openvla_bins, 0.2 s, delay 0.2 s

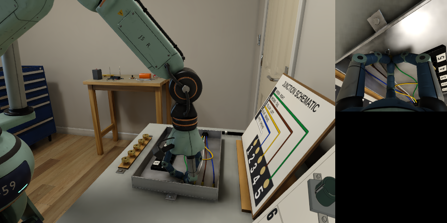R 47 178 560, 3 95 31, -24 -30 92, 5, tips 0 -11 132, 10 6 132, -8 4 131. Base. Camera 343, -3 -95 -31

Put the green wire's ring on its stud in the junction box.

128 121 126 128 128 128 0 128 128 128 128 128 128 128 128 128 128 128 128
